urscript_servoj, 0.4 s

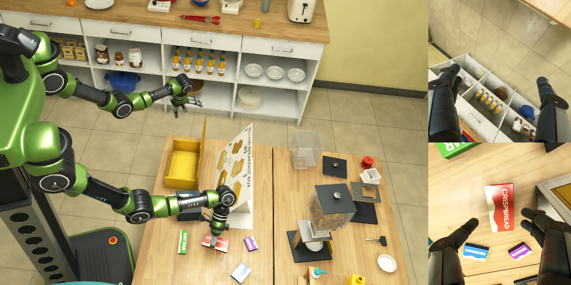R joints 3 30 58 -35 -109 -62, 603 -303 864, 0 0 -100, 58 81 0, 73, tips 0 -46 146, 12 44 147, -12 44 147. L joints 18 36 55 -13 -101 -16, 688 442 903, 45 16 -88, -89 4 -45, 126, tips 0 75 145, 12 -74 147, -12 -74 147. Torso joints 703. Base. Camera 262 -1015 2395, 25 61 -76, 95 -31 6
servoj([0.0443, 0.5282, 1.0051, -0.6066, -1.8969, -1.0855]) # right
rq_move(107) # right
set_thumb([0.000, -0.046, 0.146]) # right
set_index([0.012, 0.044, 0.147]) # right
set_middle([-0.012, 0.044, 0.147]) # right
servoj([0.3105, 0.6347, 0.9513, -0.2184, -1.7567, -0.2742]) # left
rq_move(0) # left
set_thumb([0.000, 0.075, 0.145]) # left
set_index([0.012, -0.074, 0.147]) # left
set_middle([-0.012, -0.074, 0.147]) # left
set_torso([0.703])
set_base([0.000, 0.000, 0.0000])

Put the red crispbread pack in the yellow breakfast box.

servoj([0.0400, 0.5722, 0.8104, -0.5787, -1.7650, -1.0001]) # right
rq_move(146) # right
set_thumb([0.000, -0.034, 0.145]) # right
set_index([0.012, 0.034, 0.146]) # right
set_middle([-0.012, 0.034, 0.146]) # right
servoj([0.3107, 0.6341, 0.9527, -0.2184, -1.7573, -0.2745]) # left
set_base([0.000, 0.000, -0.0003])
